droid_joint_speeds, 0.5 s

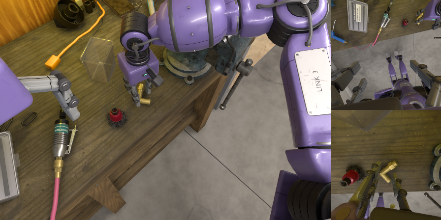R joints 132 74 -103 97 -74 75 -118, 622 -206 946, 0 0 -100, -27 -96 0, 38. L joints 164 69 -88 92 -49 111 -116, 478 101 1301, 0 0 -100, 0 -100 0, 128. Torso joints 370. Camera 294 60 1592, 30 -37 -88, -71 -70 5

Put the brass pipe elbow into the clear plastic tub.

[-0.07, -0.02, -0.01, 0.01, -0.05, -0.07, 0.02, 0.70, 0.00, 0.00, 0.00, 0.00, 0.00, 0.00, 0.00, 0.00, 0.000]
